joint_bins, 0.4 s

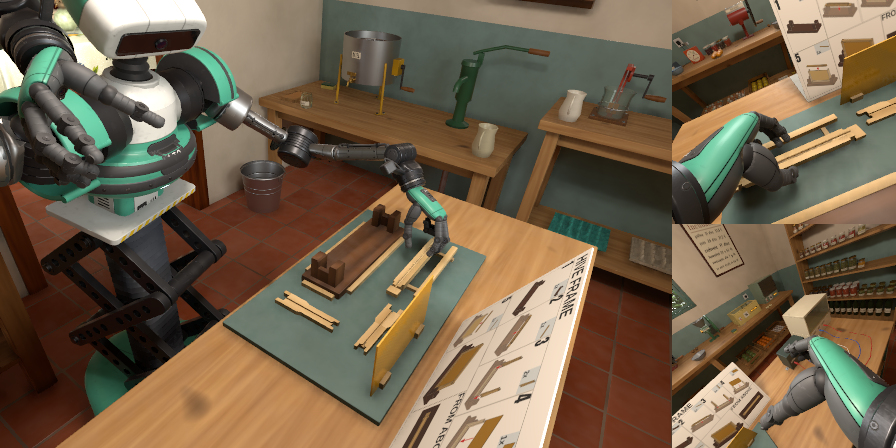R joints 71 109 -6 143 78 -93 138, 379 -346 446, 85 15 -51, 18 -98 0, 96, tips 15 -12 123, 21 106 124, 4 106 125, -13 107 122, -28 104 102. L joints 57 28 -31 76 53 -65 13, 674 154 67, -1 -32 -95, -97 22 -7, 39, tips 15 -20 124, 24 -74 125, 6 -74 125, -10 -40 66, -21 -39 60. Torso joints 205. Base. Camera 729 -674 629, -26 80 -54, 93 35 7

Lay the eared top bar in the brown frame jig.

128 128 128 128 128 128 128 255 128 128 128 128 128 128 128 128 128 128 128 128 128 128 128 128 128 128 128 128 129 128 105 128 128 128 128 128 128 128 128 128 128 128 128 128 128 128 128 128 128 128
